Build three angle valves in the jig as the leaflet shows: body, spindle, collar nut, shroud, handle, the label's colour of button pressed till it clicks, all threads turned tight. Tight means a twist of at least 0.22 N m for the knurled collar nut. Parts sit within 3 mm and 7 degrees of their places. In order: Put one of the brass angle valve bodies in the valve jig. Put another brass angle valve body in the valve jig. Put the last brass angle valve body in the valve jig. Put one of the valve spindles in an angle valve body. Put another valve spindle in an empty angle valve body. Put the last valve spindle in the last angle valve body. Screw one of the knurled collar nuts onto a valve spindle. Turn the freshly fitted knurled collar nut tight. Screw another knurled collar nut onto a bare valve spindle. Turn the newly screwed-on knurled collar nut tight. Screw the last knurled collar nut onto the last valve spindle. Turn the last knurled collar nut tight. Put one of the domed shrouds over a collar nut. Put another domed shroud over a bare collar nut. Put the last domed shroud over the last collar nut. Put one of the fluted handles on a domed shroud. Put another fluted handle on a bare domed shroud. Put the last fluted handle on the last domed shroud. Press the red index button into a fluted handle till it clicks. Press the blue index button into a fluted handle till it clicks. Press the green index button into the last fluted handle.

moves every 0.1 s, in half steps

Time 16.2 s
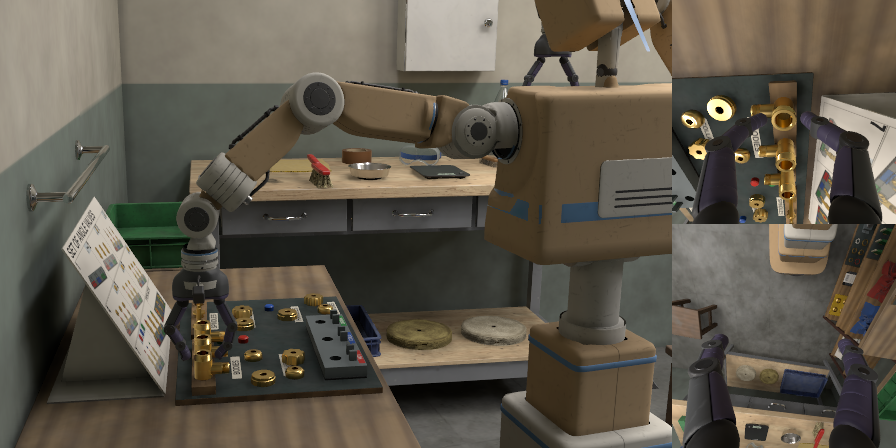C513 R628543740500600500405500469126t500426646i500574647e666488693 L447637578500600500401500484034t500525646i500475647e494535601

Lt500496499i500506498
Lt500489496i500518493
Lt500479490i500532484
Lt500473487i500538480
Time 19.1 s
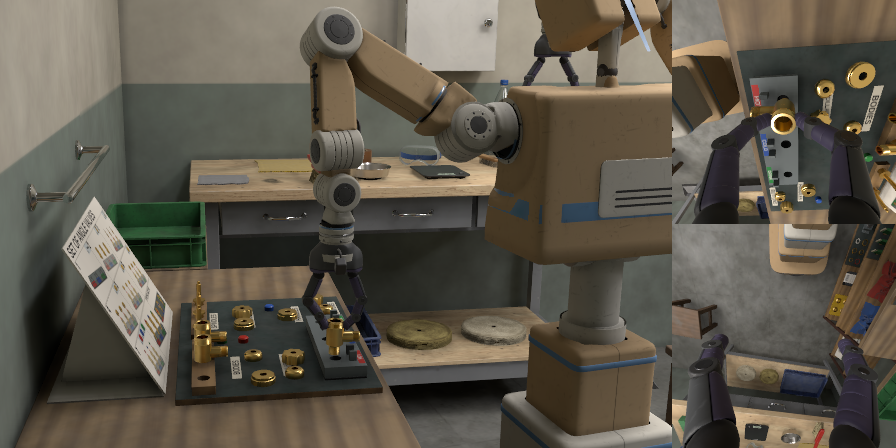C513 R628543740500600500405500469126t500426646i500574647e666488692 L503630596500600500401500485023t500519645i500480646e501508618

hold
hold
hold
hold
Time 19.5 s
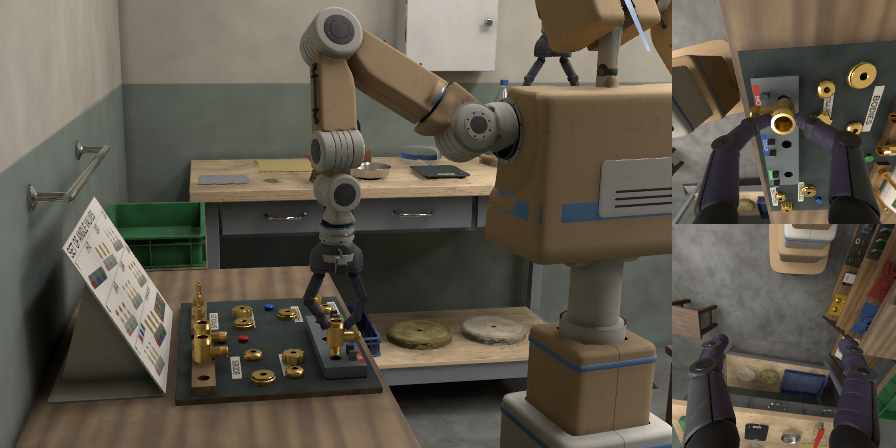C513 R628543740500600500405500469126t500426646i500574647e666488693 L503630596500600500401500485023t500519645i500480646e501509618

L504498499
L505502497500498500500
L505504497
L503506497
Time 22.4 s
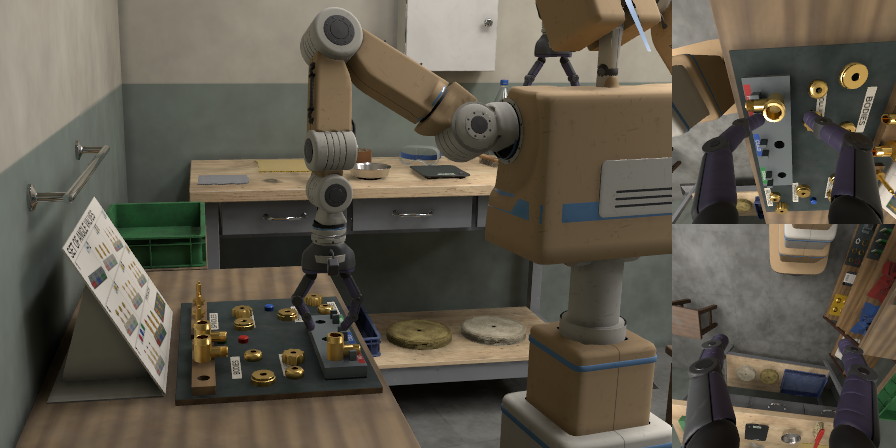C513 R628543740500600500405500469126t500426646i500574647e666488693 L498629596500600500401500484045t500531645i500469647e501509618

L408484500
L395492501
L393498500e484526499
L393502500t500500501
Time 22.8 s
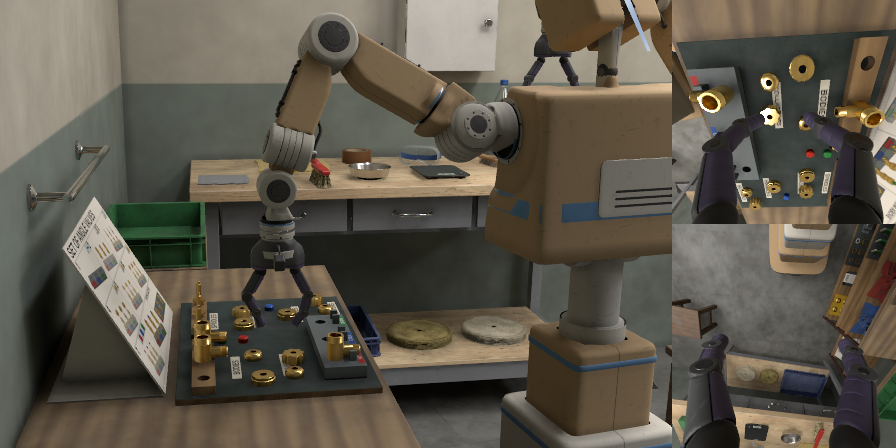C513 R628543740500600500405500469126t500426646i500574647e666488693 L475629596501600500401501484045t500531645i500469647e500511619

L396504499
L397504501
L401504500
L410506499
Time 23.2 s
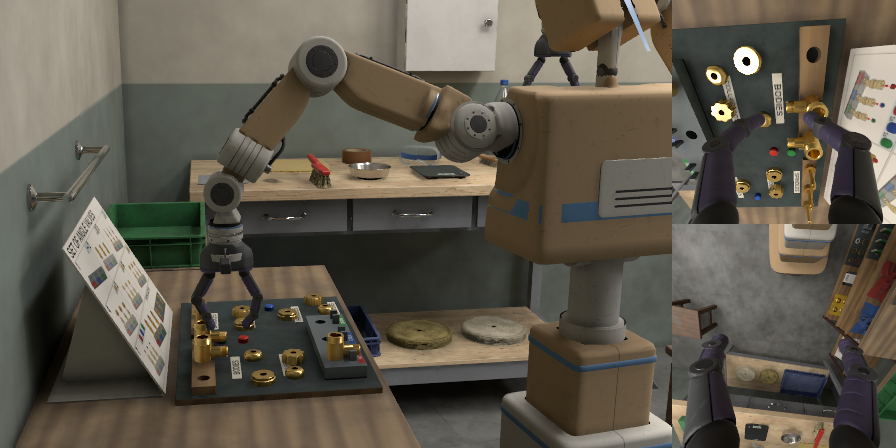C513 R628543740500600500405500469126t500426646i500574647e666488693 L454630597501600500401501484045t500531646i500469647e496520615

L433504500
L456502499
L479498500
L490498499
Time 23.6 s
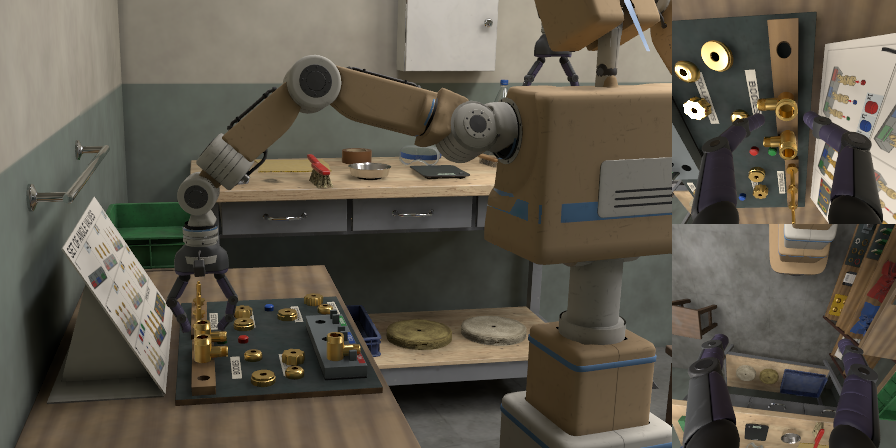C513 R628543740500600500405500469126t500426646i500574647e666488693 L445631597501600500401501484045t500531646i500469647e493527612

hold
L501496498
hold
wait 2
L503508499
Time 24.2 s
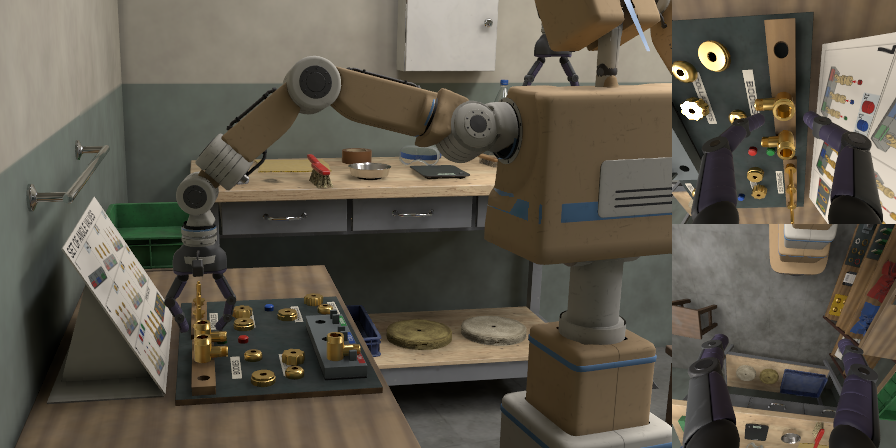C513 R628543740500600500405500469126t500426646i500574647e666488693 L444631597500600500401500484045t500531646i500469647e493527611

L503518499
L503524497500498500500
L503522497t500493500i500506500
L503518499t500487500i500512500
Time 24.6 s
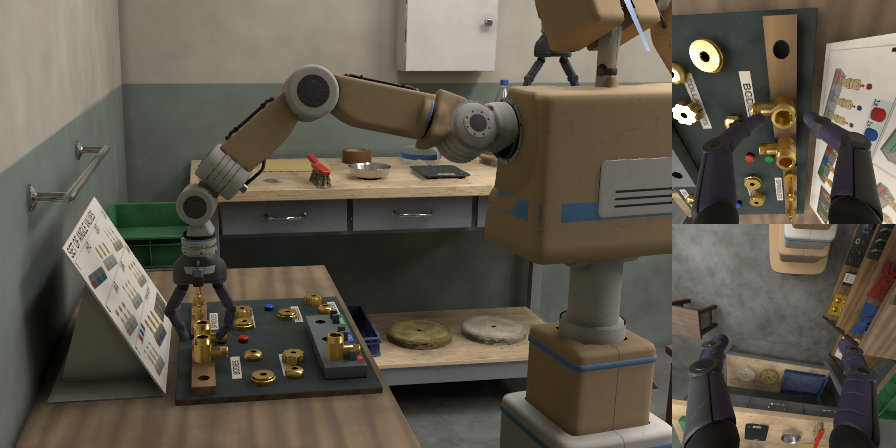C513 R628543740500600500405500469126t500426646i500574647e666488693 L444636597500600500401500484043t500530646i500470647e492531611

L503510499t500487500i500512500
Lt500494500i500505500
L504498499t500495498i500507498
Lt500485493i500523490
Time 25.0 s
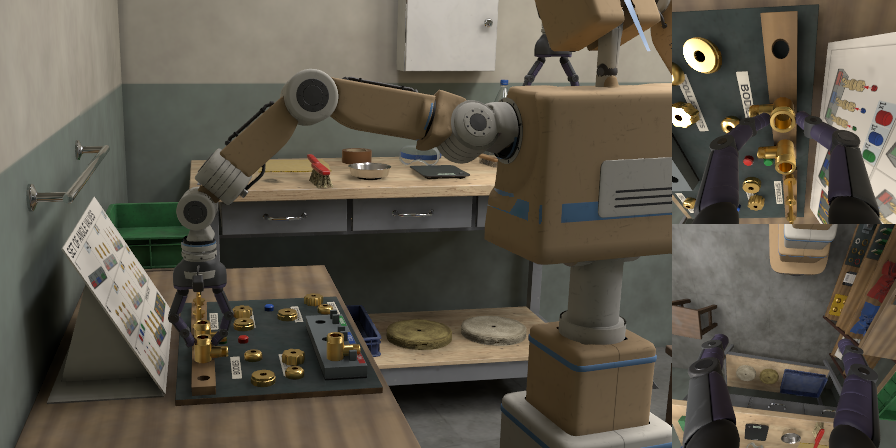C513 R628543740500600500405500469126t500426646i500574647e666488693 L444638597500600500401500484027t500521647i500477647e492533610

Lt500475488i500535482
Lt500473486i500539479
Lt500475488i500536482
Lt500482493i500527489
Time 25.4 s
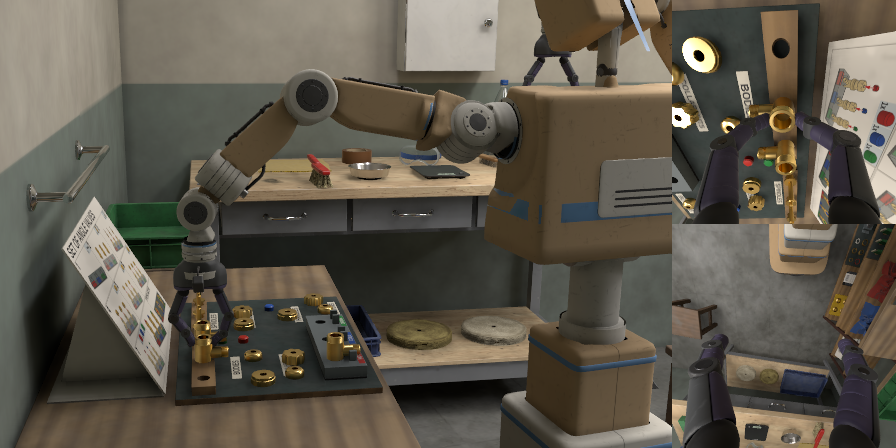C513 R628543740500600500405500469126t500426646i500574647e666488693 L444638597500600500401500484023t500519645i500479646e492533610

Lt500489496i500519493
hold
Lt500488496
L503494499
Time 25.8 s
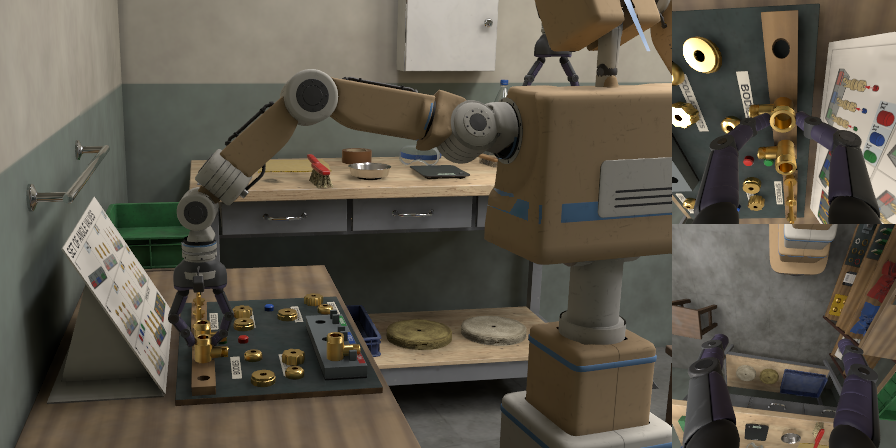C513 R628543740500600500405500469126t500426646i500574647e666488693 L444638597500600500401500484025t500520646i500479646e492533610

L503476497
L504456499
L511446504t500484494i500523491
L525448508t500481493i500527489
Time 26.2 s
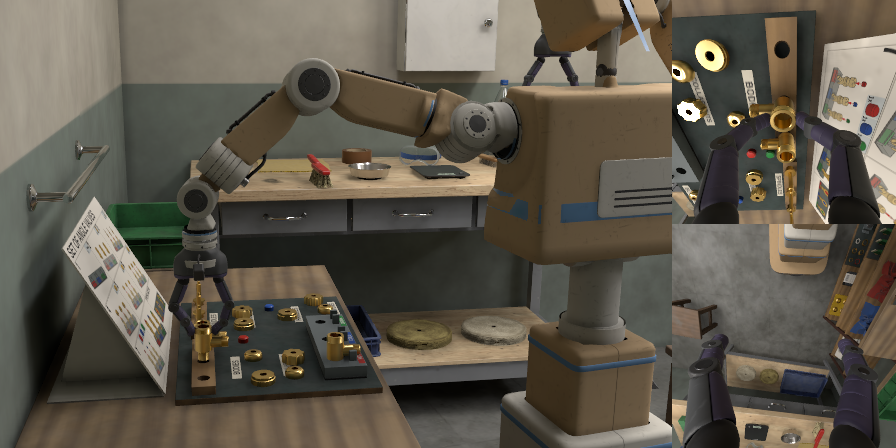C513 R628543740500600500405500469126t500426646i500574647e666488693 L445632597500600500401500483025t500520646i500479646e493527612

L552462521500502500500t500479491i500530486
L580476533t500477489i500534483e518444543
L597486539t500474487i500537480
L601490538t500474487i500539479
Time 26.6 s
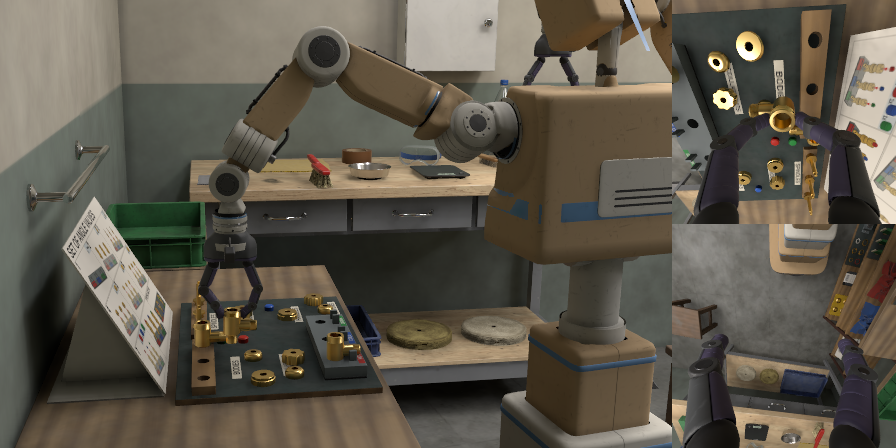C513 R628543740500600500405500469126t500426646i500574647e666487693 L459627603499600500401499484023t500519645i500479646e498514620

L599496537501502498500
L603500541
L603502541
L601504540e515482532
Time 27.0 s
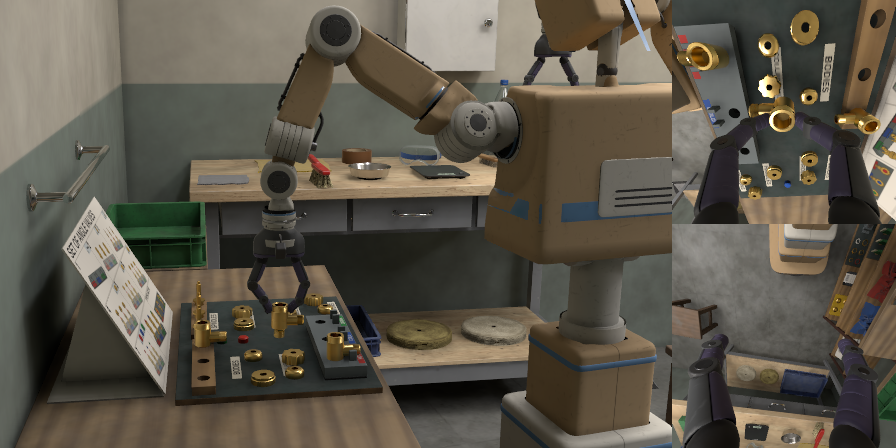C513 R628543740500600500405500469126t500426646i500574647e666487693 L480628611499600500401499485023t500518645i500479646e503506626

L594504536e511490531
L582506532501502498500
L562504524
L542502513
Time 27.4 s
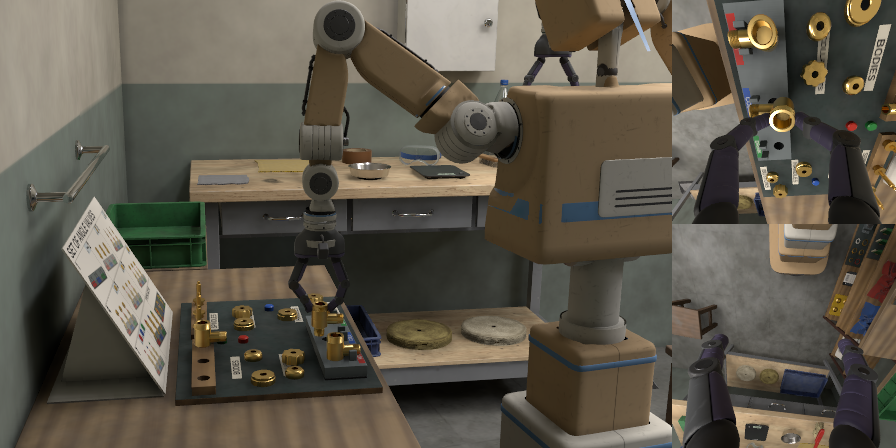C513 R628543740500600500405500469126t500426646i500574647e666488692 L497629618499600500401499486023t500518645i500479646e504505631

L523500507
L513498504
hold
hold
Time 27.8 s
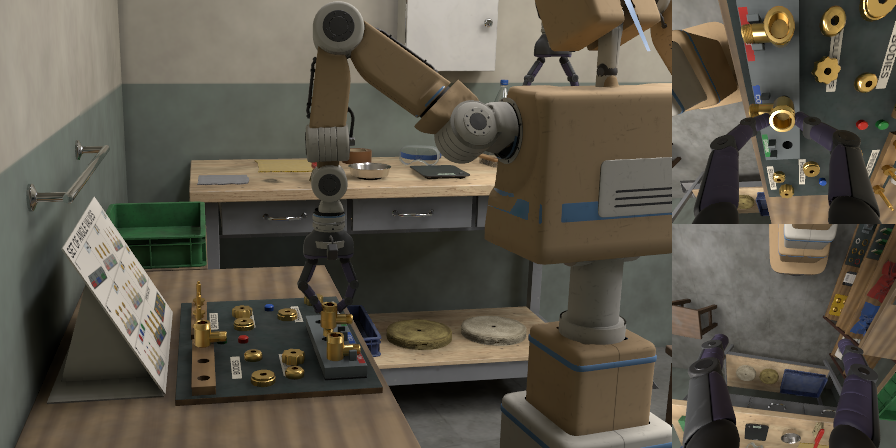C513 R628543740500600500405500469126t500426646i500574647e666488692 L500630620500600500401500486023t500518645i500479646e504505631

hold
hold
hold
L503498499500498500500
L502502501500496500500
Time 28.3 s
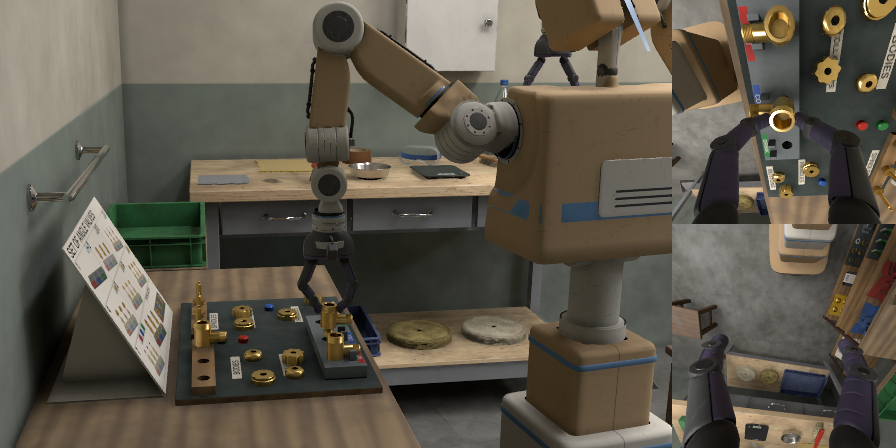C513 R628543740500600500405500469126t500426646i500574647e666488692 L500630620500600500401500485023t500518645i500479646e504505631

L502504501500496500500
L503506499
L503506499
L503506499
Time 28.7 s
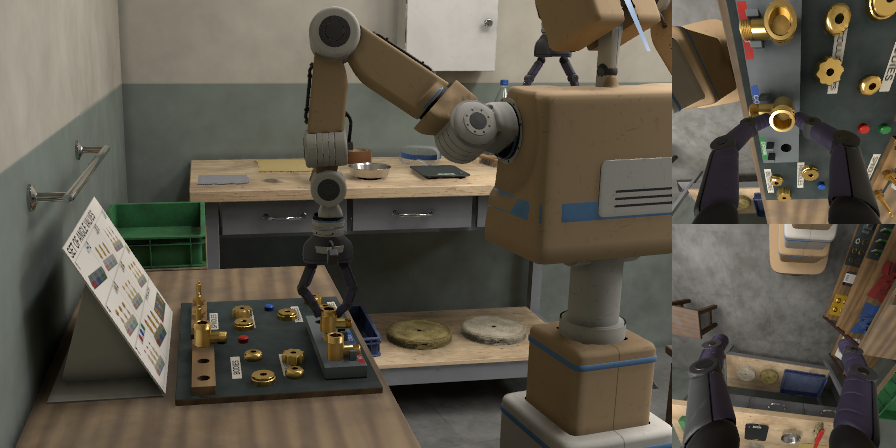C513 R628543740500600500405500469126t500426646i500574647e666488692 L500633620500600500401500484023t500518645i500479646e503507631

L503506499
L503506499
L503506499
L503506499
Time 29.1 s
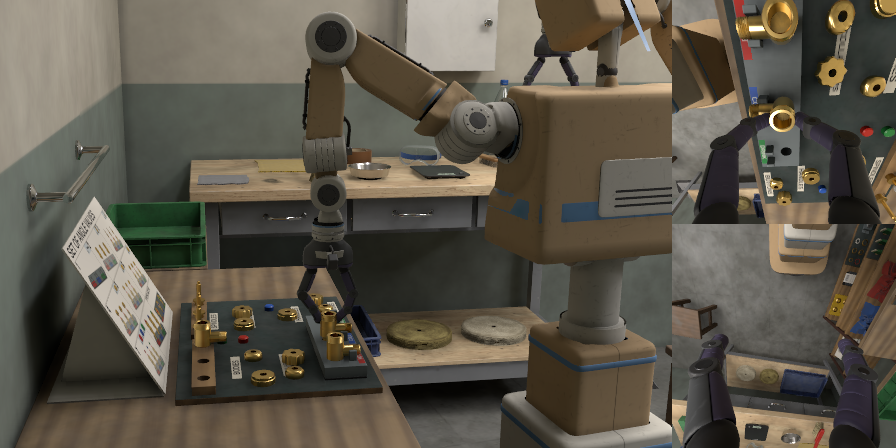C513 R628543740500600500405500469126t500426646i500574647e666488692 L500635620500600500401500484023t500518645i500479646e501509630

L503506499
L503506499
L503502499
L503498499
hold
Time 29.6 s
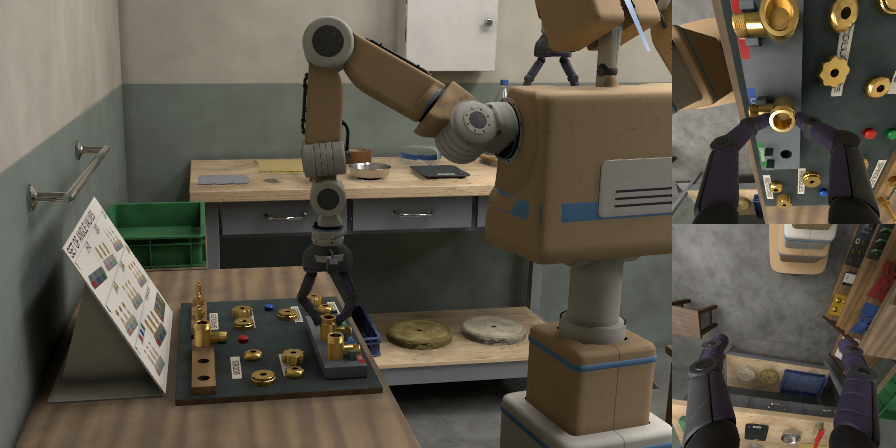C513 R628543740500600500405500469126t500426646i500574647e666488692 L499637620500600500401500484023t500518645i500479646e500511630

hold
Lt500487495i500522492
Lt500499500i500501500
Lt500502500i500498500
Lt500503500i500496500
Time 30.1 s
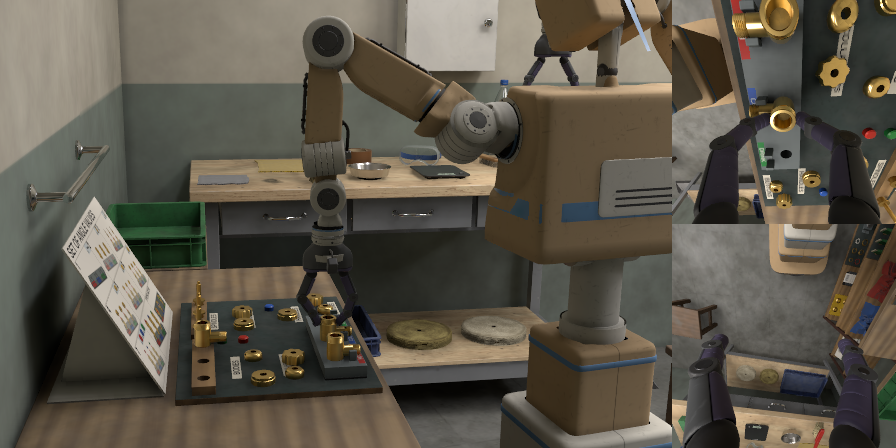C513 R628543740500600500405500469126t500426646i500574647e666488692 L499637620500600500401500484027t500521646i500477646e500511630

Lt500509500i500492500
Lt500510500i500492500
Lt500507500i500496500
L503494499i500498500
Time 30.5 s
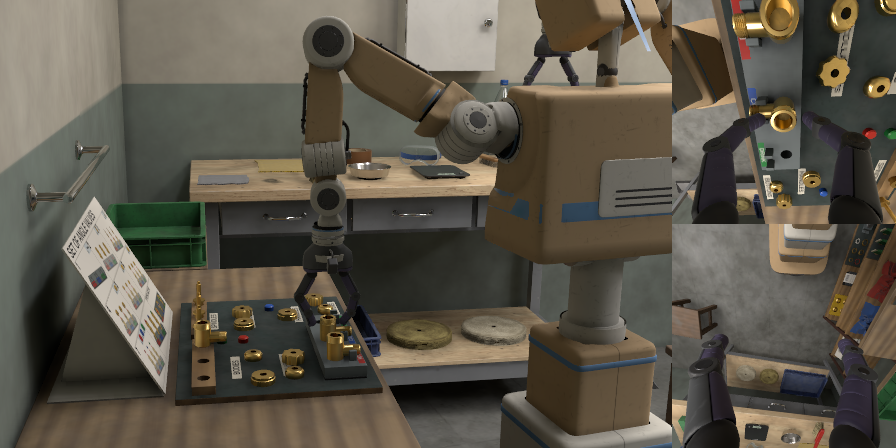C513 R628543740500600500405500469126t500426646i500574647e666488692 L500637620500600500401500484044t500531646i500470646e500511630

L501476498
L492458498e523468514
L464458495e522470511
L431468493e510486501
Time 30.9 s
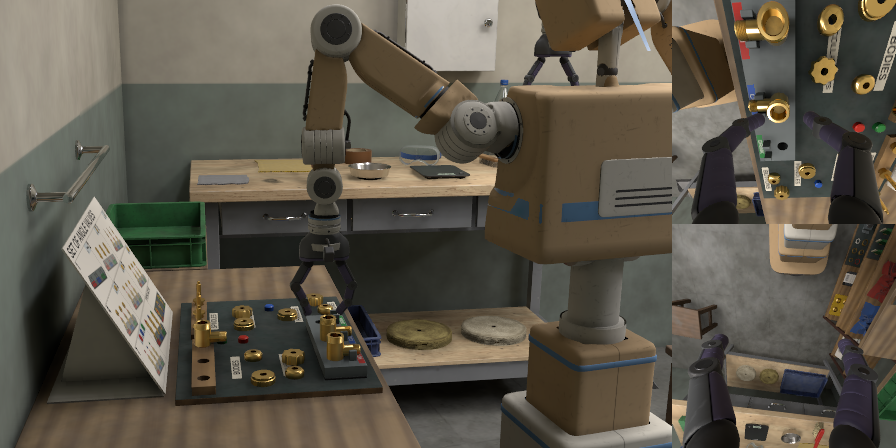C513 R628543740500600500405500469126t500426646i500574647e666488693 L496631620500600500401500484045t500531646i500470646e504506631

L409482490e496506492
L397492489e485520489
L392498489e478532485
L394500490e474538483
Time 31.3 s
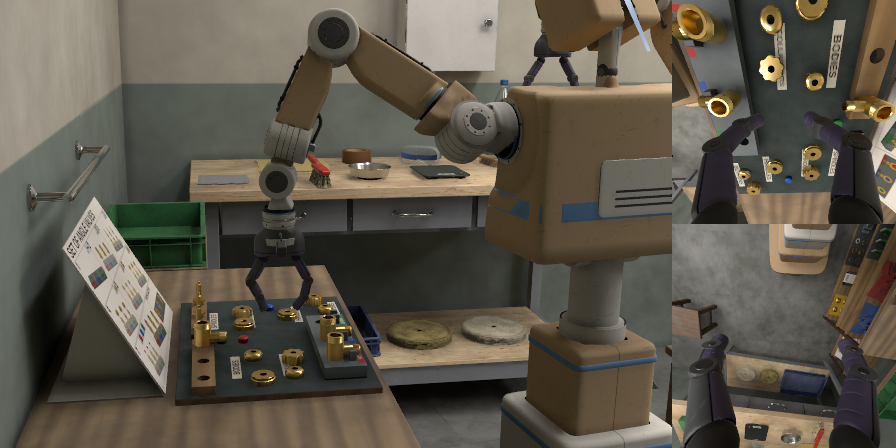C513 R627543740500600500405500469126t500426646i500574647e666488692 L475629618501600500401501484045t500531646i500469646e501509629

L397502489e471546480
L395504488e468556475
L401506490e470560474
L411506491e475560480
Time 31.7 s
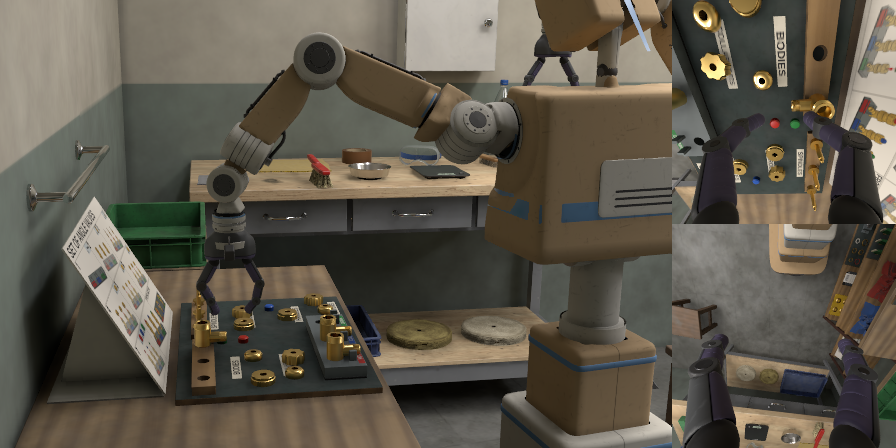C513 R628543740500600500405500469126t500426646i500574647e666488692 L453630616501600500401501484045t500531646i500469646e495519624

L435502492
L459500496
L480498496
L490496497
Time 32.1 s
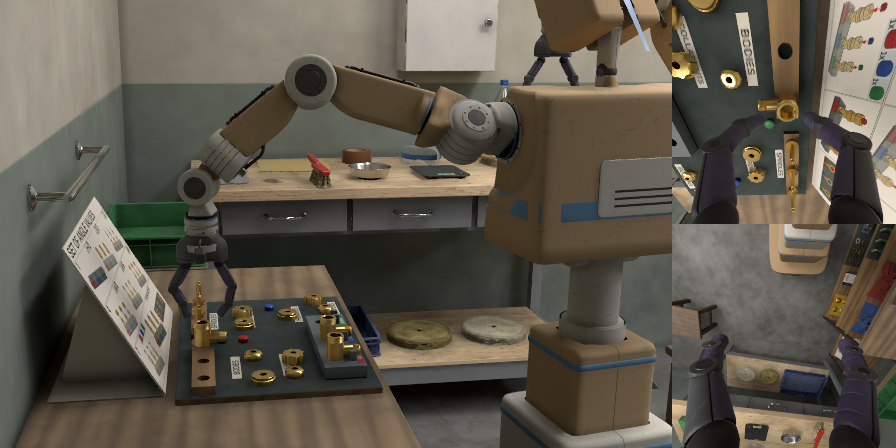C513 R628543740500600500405500469126t500426646i500574647e666487693 L442631615501600500401501484045t500531646i500469646e492527621

hold
L500498500
hold
L503496499
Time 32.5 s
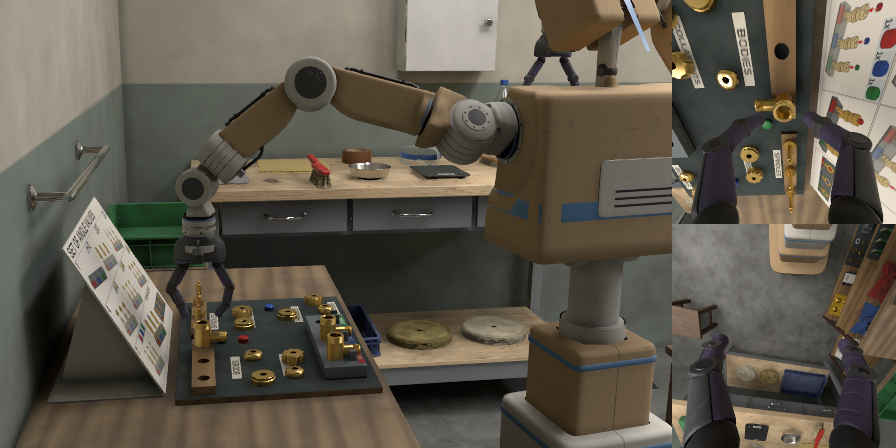C513 R628543740500600500405500469126t500426646i500574647e666488693 L441632615500600500401500484045t500531646i500469646e492528621

hold
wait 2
L503506499
L503518499
L504524499
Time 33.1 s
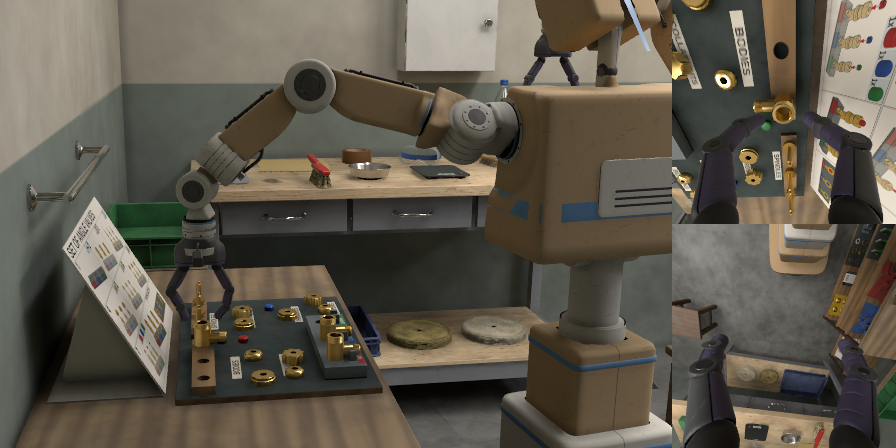C513 R628543740500600500405500469126t500426646i500574647e666488693 L441634615500600500401500484045t500531646i500469646e492529621

L505522497t500494500i500506500
L505516497t500488500i500512500
L503508499t500488500i500512500
L503502499t500497499i500504499
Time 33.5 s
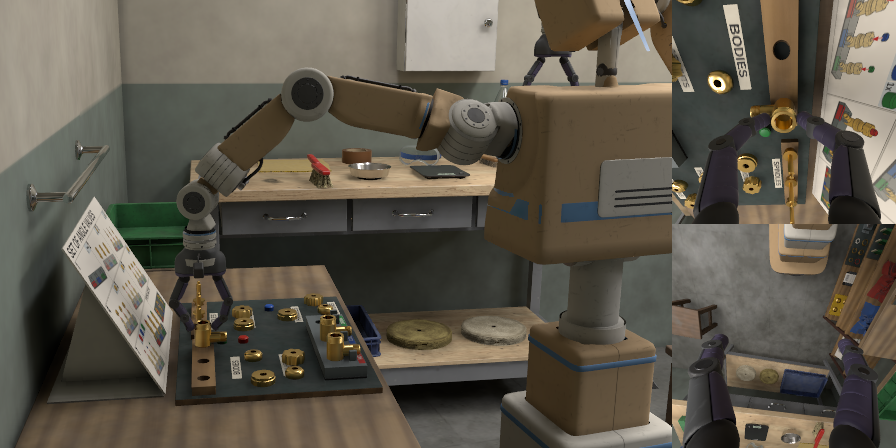C513 R628543740500600500405500469126t500426646i500574647e666488693 L441638615500600500401500484028t500522646i500478647e491532621

Lt500490496i500516494
L504498499t500480491i500530486
Lt500474487i500537480
Lt500475488i500536481
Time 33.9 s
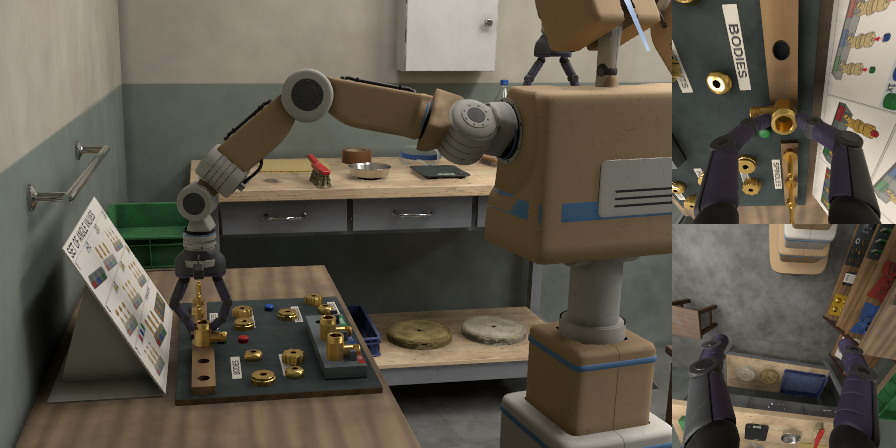C513 R628543740500600500405500469126t500426646i500574647e666488693 L441638615500600500401500484024t500520645i500480645e491533621

Lt500480492i500530487
Lt500486496i500521492
Lt500489497i500517494
hold
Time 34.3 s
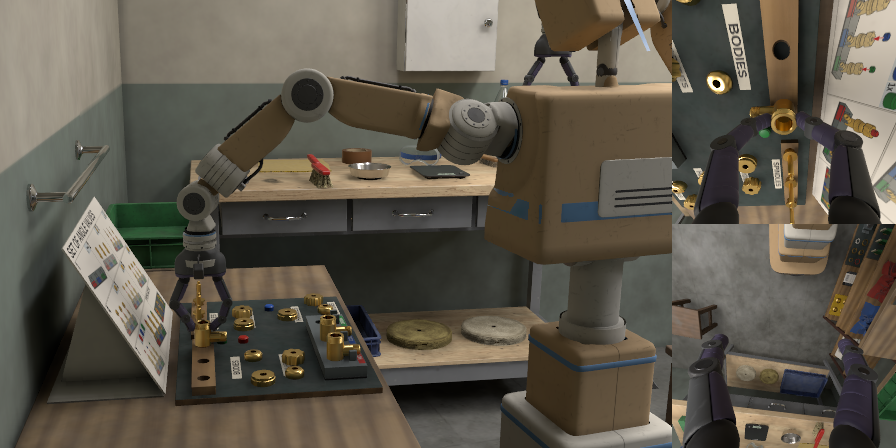C513 R628543740500600500405500469126t500426646i500574647e666488693 L441638615500600500401500484024t500520645i500480646e491533621

hold
L503476499
L504454499502500501500
L511444504t500487495i500519493
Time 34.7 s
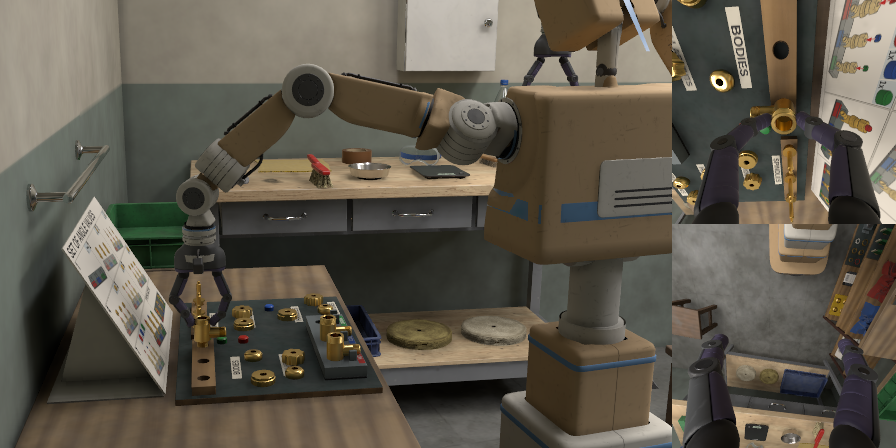C513 R627543740500600500405500469126t500426646i500574647e666488693 L441634615500600500401500484025t500521646i500479646e492529621

L526448510t500484494i500523491
L554462523t500481492i500527488
L580474538t500479491i500531486
L593486544t500476489i500534483
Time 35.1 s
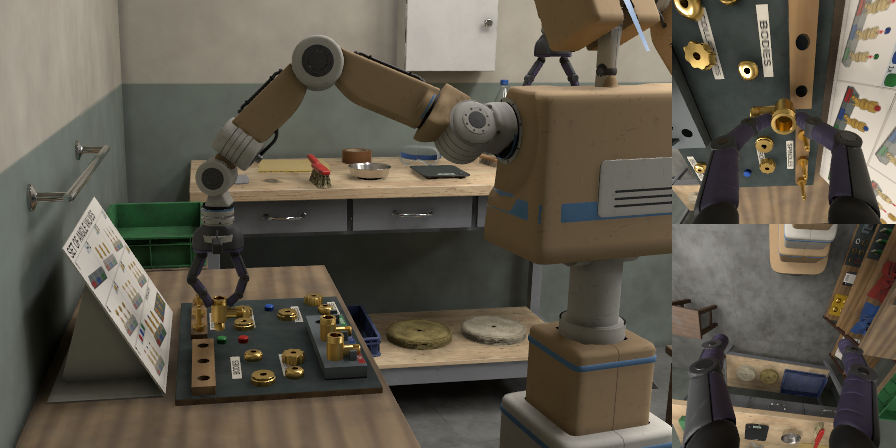C513 R628543740500600500405500469126t500426646i500574647e666488693 L451627620499600501401499484024t500520645i500480646e497517625

L596492547t500474487i500537480e528456544
L600496548e527464546
L598498550e525468529
L598502548t500475488e519472500
